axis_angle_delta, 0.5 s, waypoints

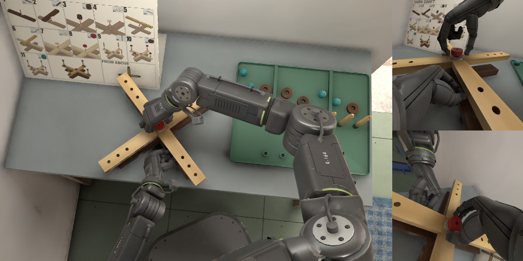R 486 -53 96, 0 1 -100, 5 100 1, 37, tips 13 14 105, 20 64 106, 5 64 106, -8 34 55, -18 33 49. L 403 -52 33, 15 -68 -71, -98 -20 0, 0, tips 15 -33 104, 14 -44 104, 6 -37 61, -8 -34 55, -18 -33 49. Base. Camera 187 -37 1130, 23 -10 -97, -40 -92 0

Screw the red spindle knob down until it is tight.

right position: 0.1 0.1 0.2; rotation: 0.04 0.01 1.00 22.4; gripper: 3.6; thumb: 0.0 0.1 0.0; index: 0.0 0.0 0.0; middle: 0.0 0.0 0.0; ring: 0.0 0.0 0.1; little: 0.0 0.0 0.0
left position: -0.1 0.0 -0.4; rotation: 0.74 0.66 -0.13 0.4; thumb: -0.3 0.1 0.0; index: -0.1 -0.2 0.1; middle: 0.0 0.0 0.0; ring: 0.0 0.0 0.0; little: 0.0 0.0 0.0
base: 0.0 0.0 0.0
